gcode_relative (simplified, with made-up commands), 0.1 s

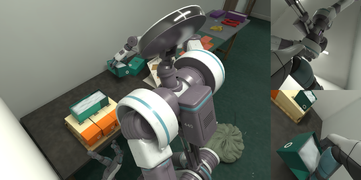R 803 -329 160, 36 -7 -93, 19 98 0, 102, tips 26 -3 154, 31 124 154, 6 116 155. L 216 305 305, 56 15 82, 60 61 -52, 119, tips 21 14 152, 30 -130 154, 6 -130 154. Base. Camera -184 508 1100, 49 -52 -70, -73 -69 0

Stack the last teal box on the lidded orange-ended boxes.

T1 G91 G1 X-8.3 Y11.7 Z18.8 A0.0 B-0.4 C2.7 S87.7
